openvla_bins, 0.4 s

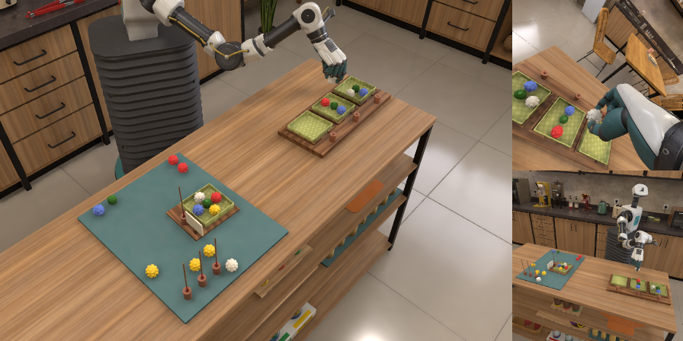R 255 -310 1611, 0 71 71, 75 46 -47, 13, tips 16 28 124, 15 67 125, 7 44 64, -10 42 57, -22 41 52. Base. Camera 1095, 0 -71 -71

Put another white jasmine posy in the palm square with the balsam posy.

128 175 175 128 128 128 0 128 128 128 128 128 128 128 128 128 128 128 128 128 128 128 128 128 128
